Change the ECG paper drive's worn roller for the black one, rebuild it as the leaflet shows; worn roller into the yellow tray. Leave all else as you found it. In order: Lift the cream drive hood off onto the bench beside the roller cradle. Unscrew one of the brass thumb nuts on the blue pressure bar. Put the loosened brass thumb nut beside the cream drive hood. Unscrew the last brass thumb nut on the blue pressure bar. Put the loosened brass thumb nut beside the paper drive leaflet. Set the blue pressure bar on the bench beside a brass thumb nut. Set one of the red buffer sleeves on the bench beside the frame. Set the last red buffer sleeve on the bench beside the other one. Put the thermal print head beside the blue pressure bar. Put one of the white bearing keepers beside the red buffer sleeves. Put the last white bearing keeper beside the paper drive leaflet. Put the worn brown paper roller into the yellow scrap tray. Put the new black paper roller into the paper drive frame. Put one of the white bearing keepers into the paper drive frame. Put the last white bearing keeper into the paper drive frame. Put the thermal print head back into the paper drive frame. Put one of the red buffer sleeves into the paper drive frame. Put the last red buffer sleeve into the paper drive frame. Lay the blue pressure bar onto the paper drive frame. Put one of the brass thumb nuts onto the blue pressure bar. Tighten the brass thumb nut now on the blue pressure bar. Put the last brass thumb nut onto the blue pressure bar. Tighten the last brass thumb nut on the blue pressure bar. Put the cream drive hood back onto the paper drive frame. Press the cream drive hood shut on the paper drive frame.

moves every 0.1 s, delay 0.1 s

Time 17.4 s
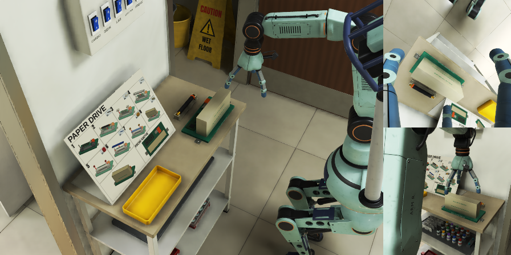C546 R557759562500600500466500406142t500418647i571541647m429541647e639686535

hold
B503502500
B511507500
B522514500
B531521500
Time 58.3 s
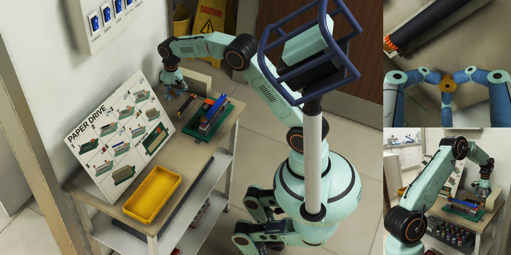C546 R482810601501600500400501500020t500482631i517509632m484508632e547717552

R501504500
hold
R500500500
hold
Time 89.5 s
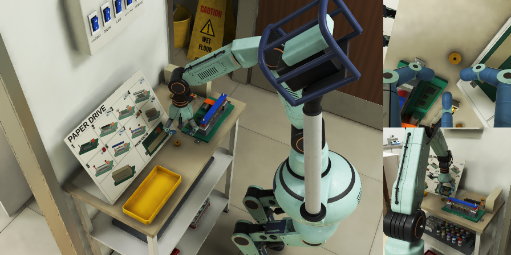C546 R495795537499600500413500550044t500470632i526515632m474515632e570691523

R540477538
R542484540
R542491541
R536502534
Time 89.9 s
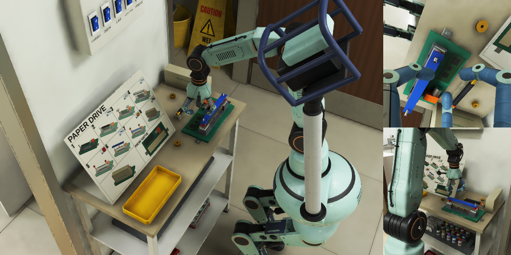C546 R512785554499600500413499550044t500470632i525515633m474515632e585686521

R526512525
R514522515
R505527505
R501522501
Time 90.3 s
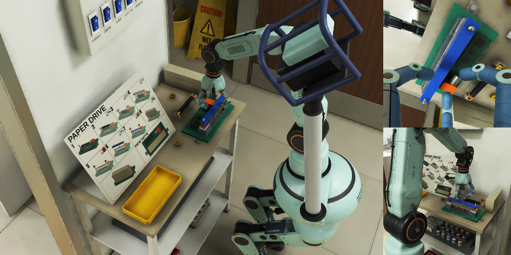C546 R524789565500600500413500550044t500470632i525515633m474515632e587685521

R501514500
R500507500
hold
hold
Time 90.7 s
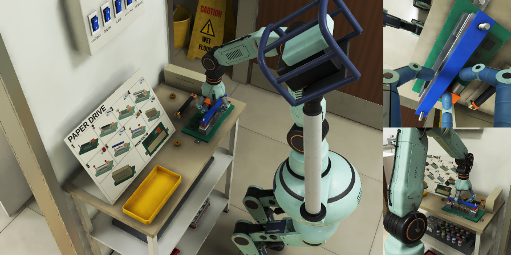C546 R524796565500600500413500550044t500470632i525515633m474515632e584686523

hold
Rt500513501i489494500m510494501
hold
Rt500511500i489493499m510494500
R500500500t500499498i499498498m501499498
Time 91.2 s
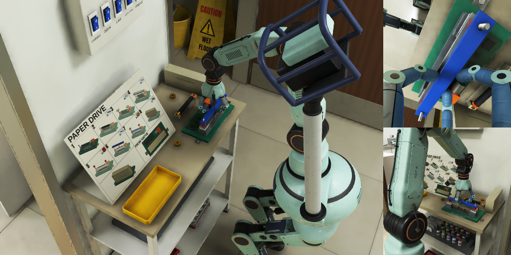C546 R524796565500600500413500550029t500478634i518512634m480512634e584686523

Rt500501496i497496495m504496495
Rt500505494i494494493m507494493
R500496500t500508495i493494495m507494495
R500488500i492494496m507494496
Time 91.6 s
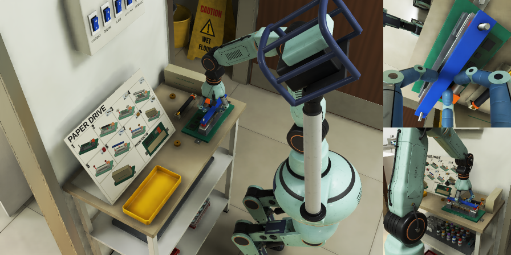C546 R524796565500600500413500550025t500476632i515510631m484510631e584686523

R500482500t500508497
R500481500m505495497
R500486500
R500493500
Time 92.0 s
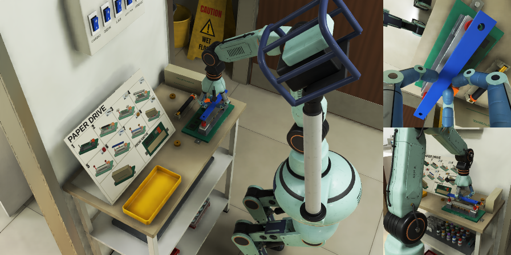C546 R524789565500600500413500550021t500477632i512510630m487510630e587685521

R500497500
hold
hold
R493491503500499499500
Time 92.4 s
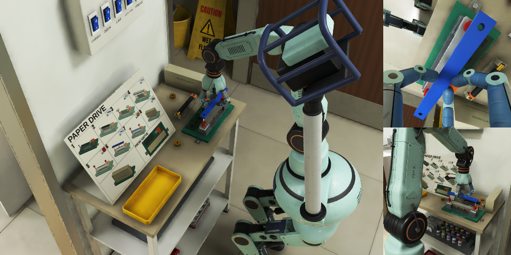C546 R524787565500600500413500550020t500477633i511510630m487510630e588685521

R484484507500496498500
R470487514499491498500
R457494520499488498500
R450501523499486498500
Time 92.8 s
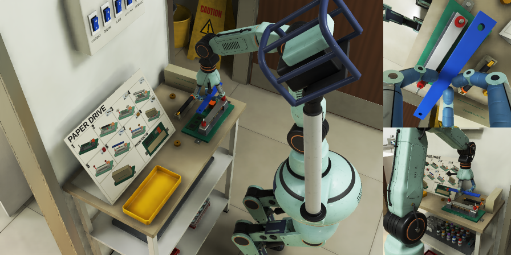C546 R517782568502600500410502544020t500477633i511510630m488509630e583687524

R449507523499485499500
R449513523500485499500
R450518523500486499500
R451524522499486499500
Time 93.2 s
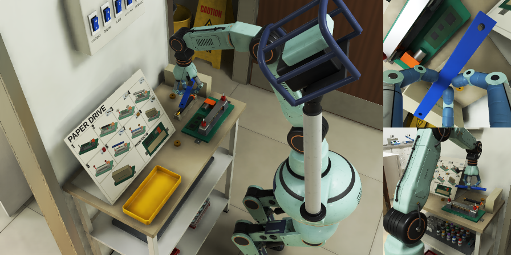C546 R495785579506600499403506523020t500477633i511510630m488509630e563698536

R455530521499487500500
R462537518500489500500
R470541515500491499500
R482539509
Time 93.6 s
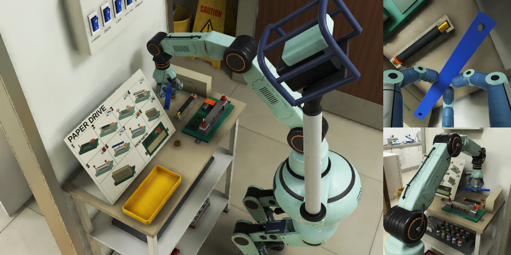C546 R476798588508600499400508504020t500477633i511510630m488509630e544716546

R492534503500498500500
R498523500
R499513500
R500507500
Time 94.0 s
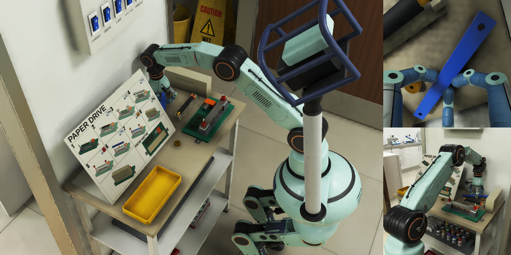C546 R471812590510600499400510499020t500477633i511510630m488509630e538726550

hold
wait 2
Rt500506497i497496498m503496498
R500499500t500502499i499499499m501499499
Rt500499500i501500500m499501500
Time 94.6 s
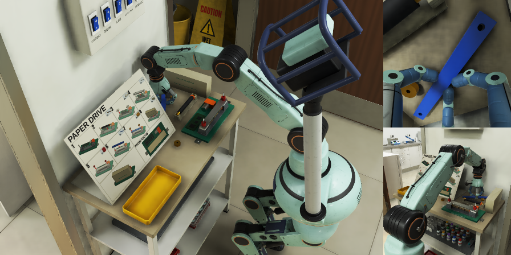C546 R471814590509600499400509499020t500476633i511510630m488509630e537727550

R500499500500500501500t500497500i503501500m497501500
R501498500501500505500t500495499i505502500m495502500
R502495500501500508500t500494499i511504501m490504501
R503483500501500507500t500498500i510503502m491503502
